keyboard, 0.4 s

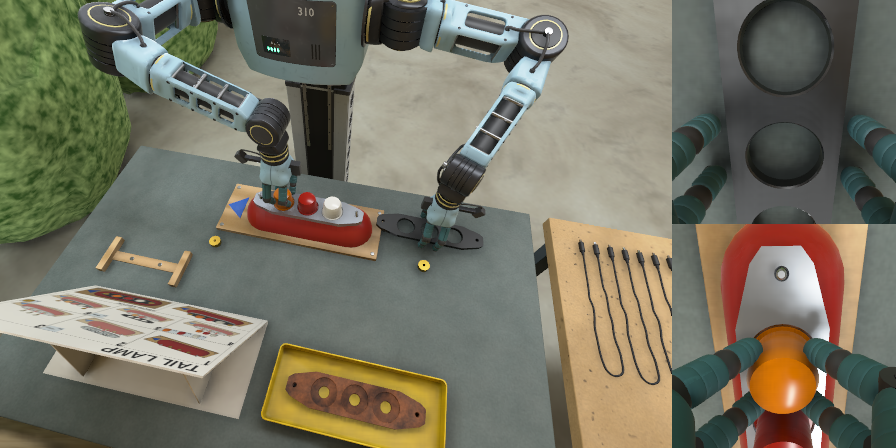R -121 646 486, 0 100 0, 21 0 98, 23, tips 19 -20 130, 19 19 130, -19 18 130, -19 -19 130. L 251 733 442, -4 100 1, -21 0 -98, 75, tips 18 46 131, 19 -46 131, -19 -46 131, -19 46 131. Base. Camera 1570, 1 85 53, 100 -1 0

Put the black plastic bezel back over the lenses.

R> x15 thumb 0 -4 1 index 0 6 2 middle 1 5 2 ring 1 -6 2 L> x9 thumb 0 -5 0 index 0 5 0 middle 0 6 0 ring 0 -6 0
